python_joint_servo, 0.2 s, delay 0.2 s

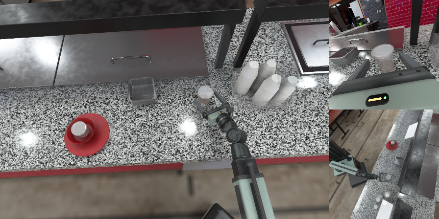R joints -48 40 46 -24 -49, 526 639 80, 39 87 -28, 91 -41 0, 100. Torso joints 483. Camera 39 416 1015, 29 32 -90, 68 -74 -4
arm.servo_j([-0.836, 0.040, 0.805, -0.422, -0.852])
arm.gripper.move(0.100)
torso.move(0.483)

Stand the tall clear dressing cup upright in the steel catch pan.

arm.servo_j([-0.847, 0.063, 0.788, -0.412, -0.833])
